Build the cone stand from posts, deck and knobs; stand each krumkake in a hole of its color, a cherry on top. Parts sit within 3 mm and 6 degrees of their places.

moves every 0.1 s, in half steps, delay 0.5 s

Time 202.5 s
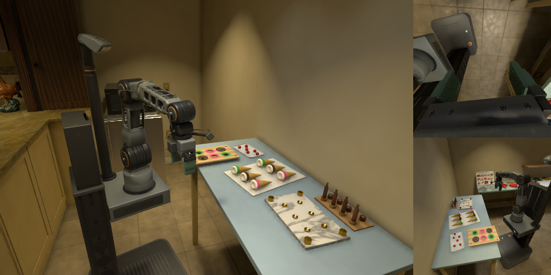C521 R483604436500600501553501415094e425548498

hold
R500496500
R500484500e500484500
R500470500e500468500
R500460500e500460500
R500450500e500460500
R500450500e500460500
R500458500e500460500
R500462500e500460500
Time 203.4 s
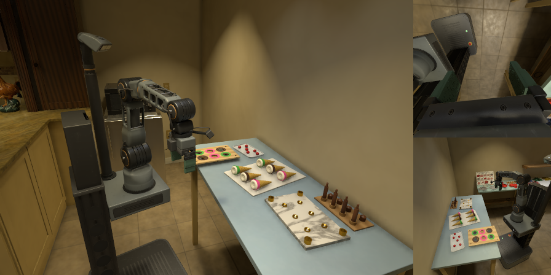C521 R483601436500600501553501415094e425547498

R500464500e500460500
R500460500e500460500
R502460500e500460500
R502460500e500460500
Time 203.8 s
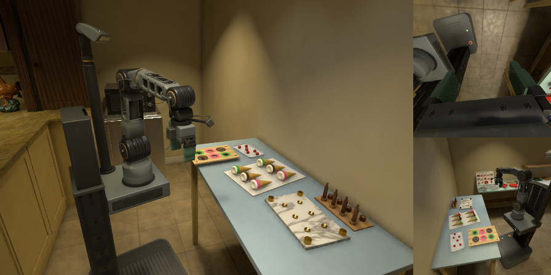C521 R483591436500600501553501415094e425538498

R500460500e500460500
R500466500e500460500
R500480500e500464500
hold
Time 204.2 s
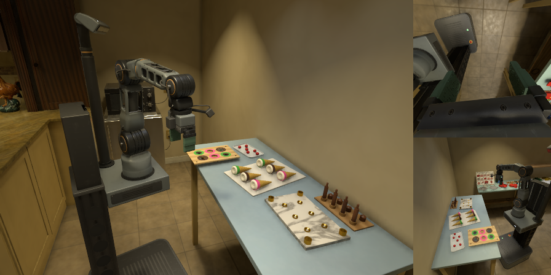C521 R483582436500600501553501415094e425529498

hold
R500498500
hold
hold
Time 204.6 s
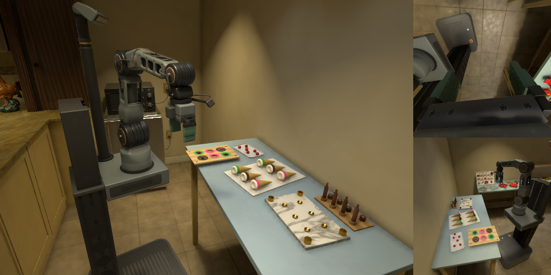C521 R483574436500600501553501415094e425520498

R507494519500506500500
R514490541500512500460
R522504564500518500460
R529524577500522500460
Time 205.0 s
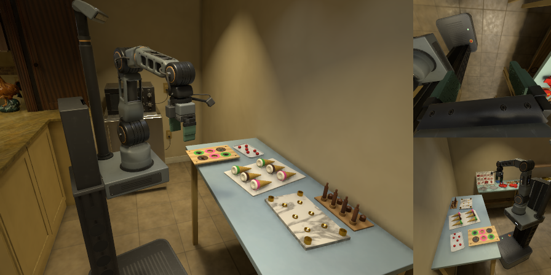C521 R483574436500600501553501415094e426518498

R529544573500520500500
R523556560500516498460
R513554536502510498460
R505542517502506500461
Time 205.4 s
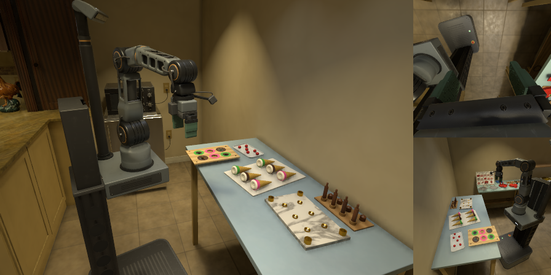C521 R485573442500600500547500412094e424518500

R503524505500502500500
hold
hold
hold
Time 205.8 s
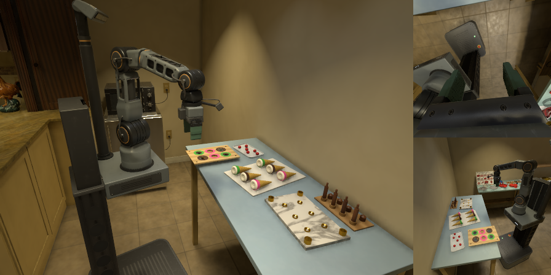C521 R490583457500600500535500406068e421518504

hold
hold
B500500498
B500500493
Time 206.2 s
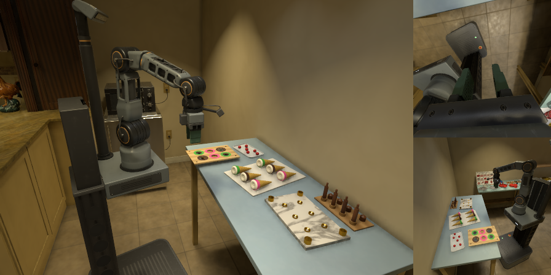C521 R491588458500600500533500406034e422518503

B500500484
B500500475
B501500468
R498500500 B501500461
B500500454
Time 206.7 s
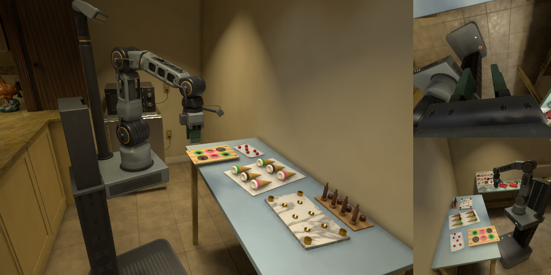C521 R491588458500600500533500406034e422518503

B500500448
R500500498 B501500442
B501500437
B501500432
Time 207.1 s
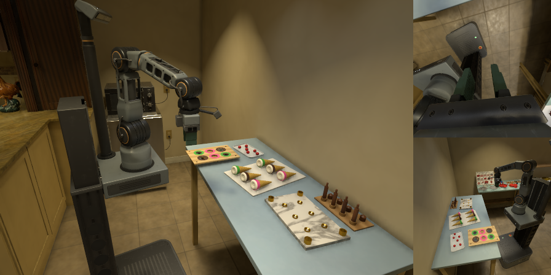C521 R487588451500600500525500403034e422518502

B501500427
R498500500 B501500424
B501500421
B501500420
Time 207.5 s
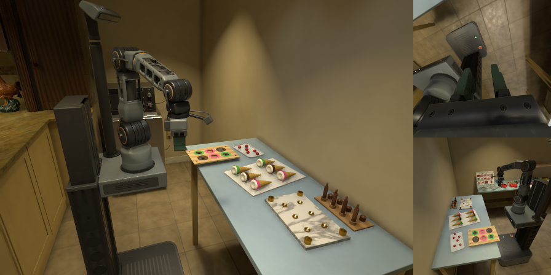C521 R479588438500600500509500400034e423518500

B500500418
B500500418
B501500419
B501500421
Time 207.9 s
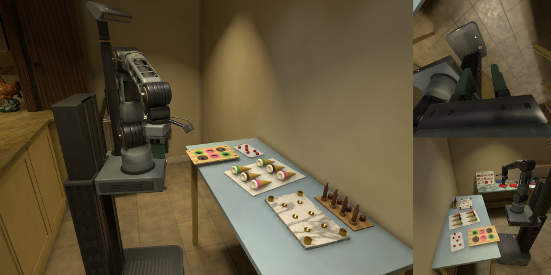C521 R464588424500600500486500401034e424518496

B501500422
B501500425
B501500429
B501500434
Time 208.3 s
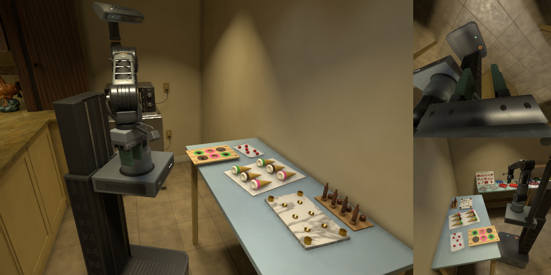C521 R444588412500600500462500408034e423518493

B501500439
B501500445
B500500451
B500500458
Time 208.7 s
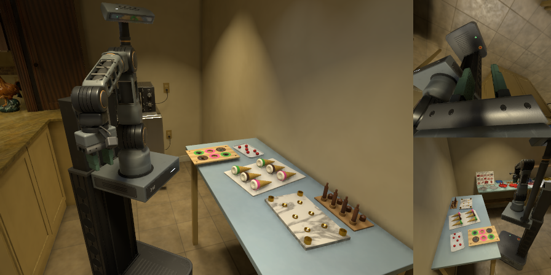C521 R424588406500600500441500419034e422518489

R500498500 B501500465
B501500472
R502500498 B500500480
B500500488
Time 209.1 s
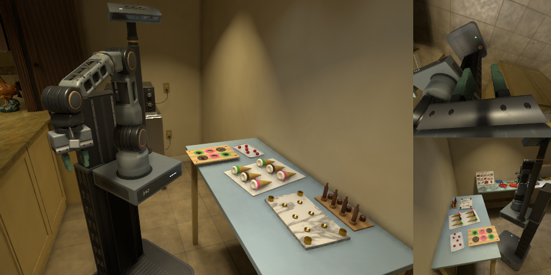C521 R407588405500600500427500431034e421518486

R502500500
B508500496
B520500491
B533499483
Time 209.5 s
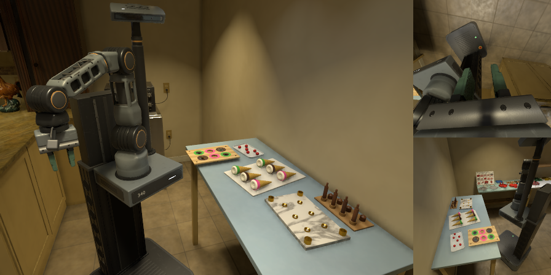C521 R398587405500600500421500439034e420518485

B544499476
B553499473
R500500498 B558498471
B560498468
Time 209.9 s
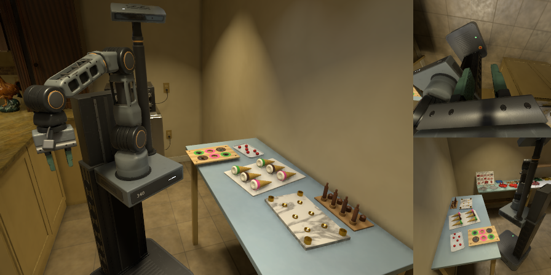C521 R398587404501600500419500441034e421518484

B560498470
B556499473
B550499476
B540499480
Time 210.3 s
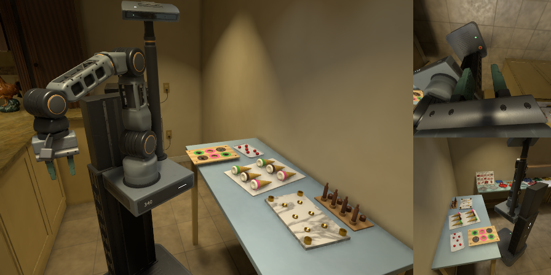C521 R407587391500600500415500447034e433518470

B529499485
B516500493
B505500500
B501500507
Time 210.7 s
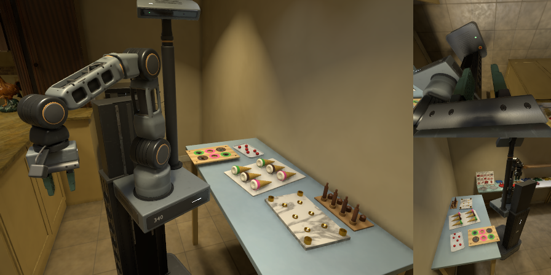C521 R416588373500600500411500455034e450518450

R500500502 B502500515
B505500524
B507500532
B508500539
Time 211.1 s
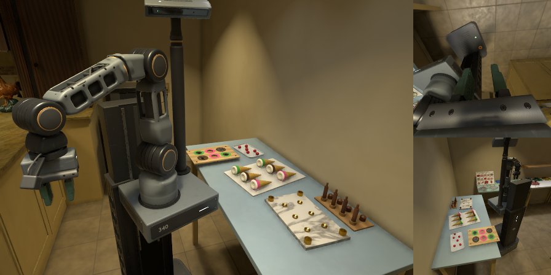C521 R419588366500600500409500458034e457518439

B509500546
B510500552
R502500498 B512500558
B513501564
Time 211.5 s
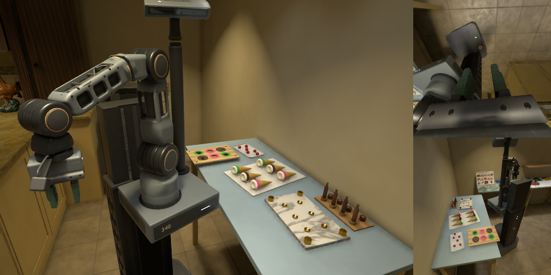C521 R425588363500600500411500453034e459518439

B514501570
B515501574
B516501576
B516501579
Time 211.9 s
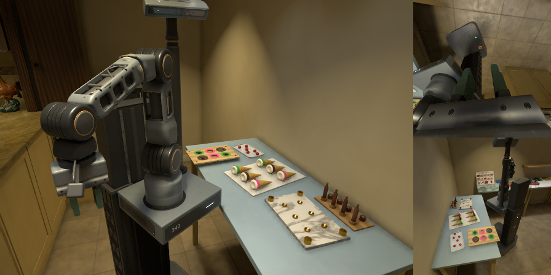C521 R441588358500600500419500441034e463518437

B516501581
B516501582
B517501582
B517501582
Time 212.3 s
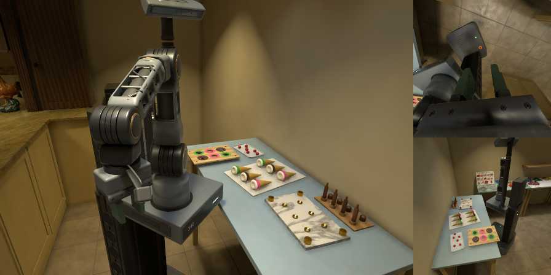C521 R466588353500600500434500425034e470518436

B516501580
B516501578
B515501574
B514501570
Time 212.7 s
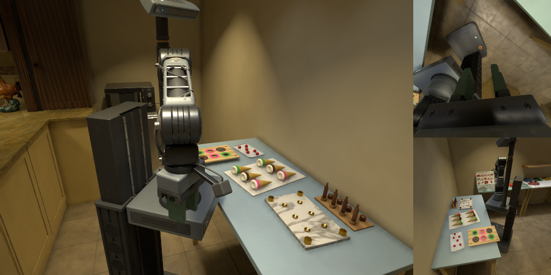C521 R495588355500600500454500411034e479518436

B513501565
B512501559
B511501553
B510501546
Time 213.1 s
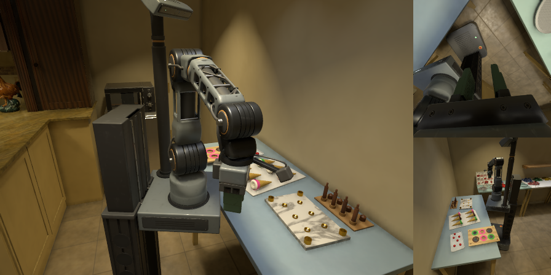C521 R522588364500600500477500403034e487518438

B508501539
B507501531
R498500500 B505501524
B503500516
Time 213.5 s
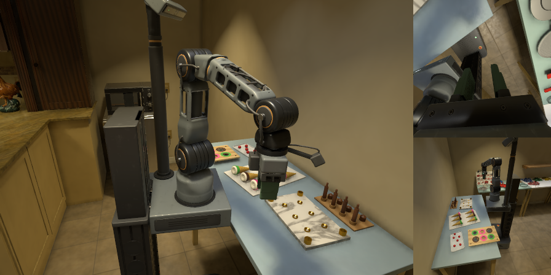C521 R542588375500600500496500400034e493518442

R498500498 B502500508
hold
hold
hold
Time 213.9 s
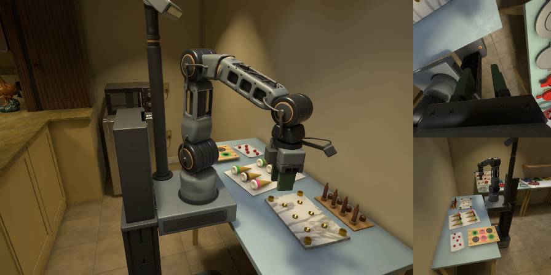C521 R552588384500600500508500400034e497518445

hold
hold
R519492511500504500500
R539484522500508500500
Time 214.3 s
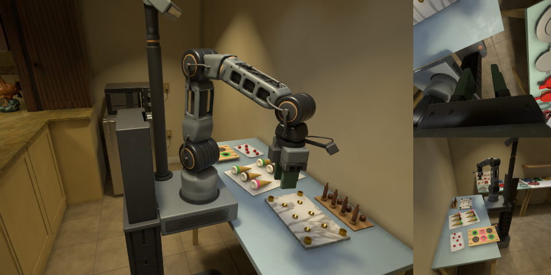C521 R554588385500600500510500400034e498518446

R564492534500512500500
R580504545500516500500
R589514550500518500500
R593518551500518498500
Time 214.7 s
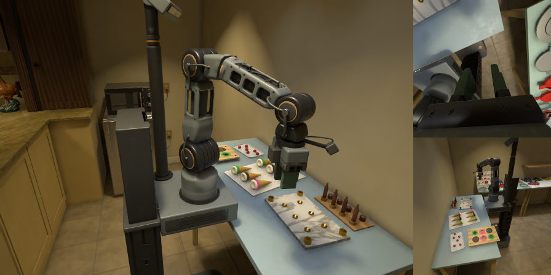C521 R555587386500600500509500400034e498518446

R593522551500518498500
R591526551500518498500
R591530551500518498500
R591534551502518498500
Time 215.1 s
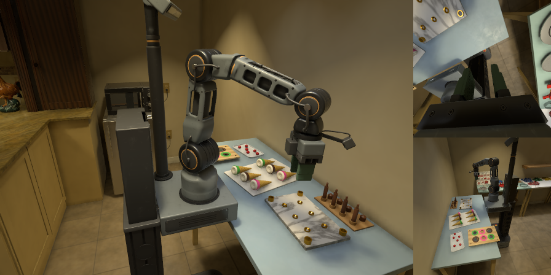C521 R570587394500600500499500400034e502518443

R590536548502518498500
R588538548500518498500
R588540548500516500500
R588544548500516500500
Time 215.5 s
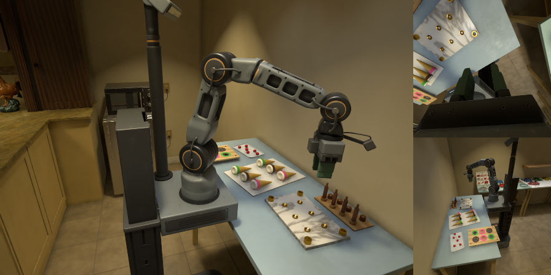C521 R590592405500600500485500401034e513520439

R586550546500516498500
R582552545500516498500
R580556543500516498500
R578562542500516498500
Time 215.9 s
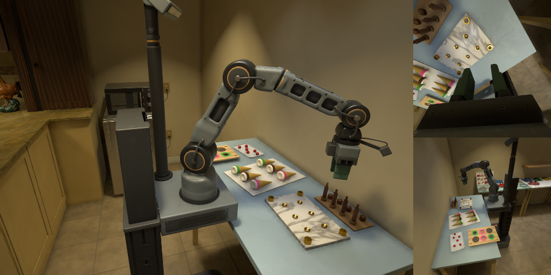C521 R609600417500600500472500404034e529525438

R573570540500514498500
R566576534500512498500
R553582526500510498500
R541584521500508500500
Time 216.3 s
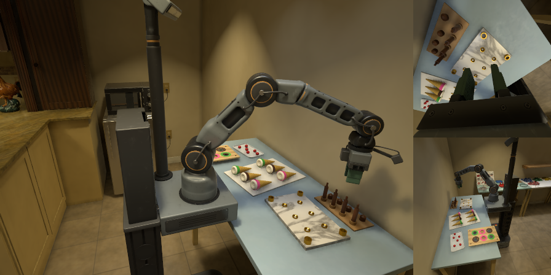C521 R628611427499600500460500408034e546535439

R524570512
R512550504500502498500
R502524500
hold
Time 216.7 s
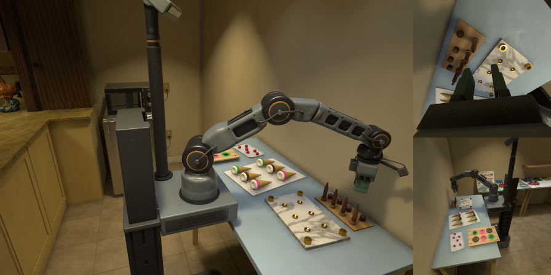C521 R643626436500600500451500413034e560551442

hold
hold
R500524500
R498546500
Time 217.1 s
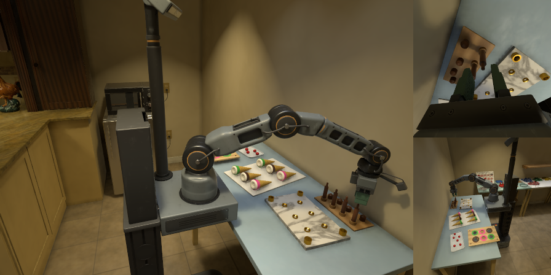C521 R648640438500600500448500414034e567562443

R498560500
R500558498502500500491
R500550498
R500534500
R500518502
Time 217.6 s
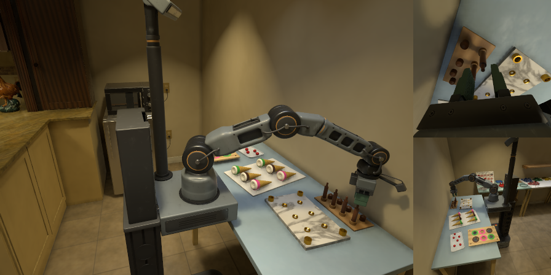C521 R647642438500600500448500414034e568563443

hold
hold
R500498500500500500475
hold
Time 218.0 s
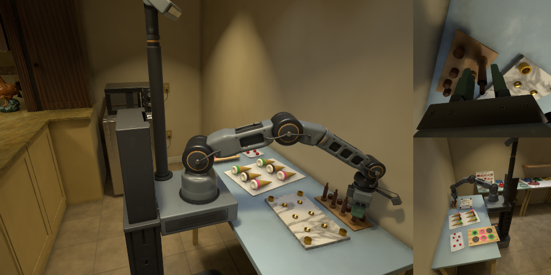C521 R647654438500600501448500414034e570569442

hold
hold
hold
hold
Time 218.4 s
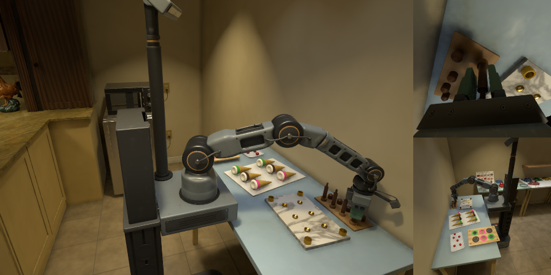C521 R647657438500600501448501414025e571571442

R498478500
R496458497
R489456494
R477466488500498500500
R453476477500496500500
R429484465500494500500
